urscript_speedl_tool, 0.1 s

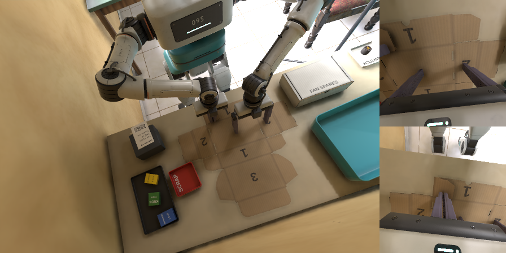R -37 822 352, 0 100 0, 96 0 28, 5. L 129 829 312, 5 98 -17, 95 0 31, 128. Base. Camera 846, -16 92 36, 99 17 0

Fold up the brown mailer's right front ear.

speedl(in_tool([-0.163, -0.102, -0.034, 0.00, 0.00, 0.00]), a=5) # right
rq_move(240) # right
speedl(in_tool([0.000, 0.000, 0.000, 0.00, 0.00, 0.00]), a=5) # left
rq_move(0) # left
set_base([0.000, 0.000, 0.00])
